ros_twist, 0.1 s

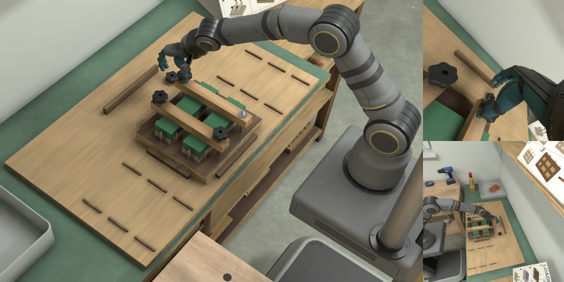R 622 70 145, -1 0 -100, 100 -7 -1, 60, tips 11 -2 104, 18 71 105, 3 71 105. Base. Camera -110 1003 1326, 34 -53 -78, -80 -60 6

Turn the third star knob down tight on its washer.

twist: {linear: {x: 0.054, y: -0.054, z: -0.001}, angular: {x: -0.01, y: -0.03, z: 0.26}}
gripper: {position: 0.045}
thumb: {thumb_x: 0.005, thumb_y: 0.016, thumb_z: 0.003}
index: {index_x: 0.000, index_y: 0.000, index_z: 0.000}
middle: {middle_x: 0.000, middle_y: 0.000, middle_z: 0.000}
cmd_vel: {linear: {x: 0.000, y: 0.000}, angular: {z: 0.00}}
